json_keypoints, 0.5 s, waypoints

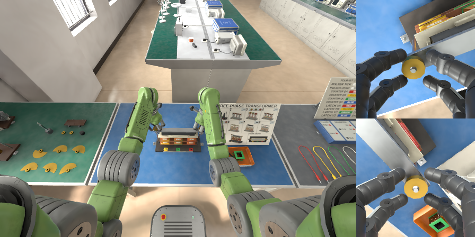R 544 -136 1025, 1 -1 -100, 79 -61 1, 21, tips 19 -19 146, 18 18 146, -18 18 147, -18 -18 146. L 545 131 1025, 0 0 -100, -44 -90 0, 22, tips 19 20 147, 18 -19 147, -18 -18 146, -18 18 147. Base. Head 0 52. Camera 109 -1 1681, 61 0 -79, 0 -100 0
{"right": {"points": [543.3, -135.3, 1145.0, 527.7, -123.4, 1024.8, 560.4, -148.5, 1025.2], "thumb": [18.9, -19.0, 146.5], "index": [18.4, 18.3, 146.3], "middle": [-18.4, 18.4, 146.6], "ring": [-18.4, -18.3, 146.3]}, "left": {"points": [544.9, 131.6, 1144.7, 535.8, 112.4, 1024.7, 554.2, 150.3, 1024.7], "thumb": [18.9, 19.6, 146.6], "index": [18.4, -18.6, 146.6], "middle": [-18.4, -18.0, 146.3], "ring": [-18.4, 17.8, 146.5]}, "base": [0.0, 0.0, 0.000], "head": [0.000, 0.909]}

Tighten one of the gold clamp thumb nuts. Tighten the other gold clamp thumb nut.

{"right": {"points": [543.1, -135.7, 1143.9, 522.6, -139.3, 1023.8, 564.8, -132.2, 1024.1], "thumb": [18.1, -19.7, 147.0], "index": [18.4, 19.3, 146.3], "middle": [-18.4, 19.4, 146.7], "ring": [-18.4, -19.2, 146.7]}, "left": {"points": [545.6, 131.9, 1144.6, 553.3, 111.9, 1024.6, 537.7, 151.5, 1024.6], "thumb": [18.1, 18.8, 146.5], "index": [18.4, -19.6, 146.6], "middle": [-18.4, -19.2, 146.2], "ring": [-18.4, 19.4, 146.4]}}
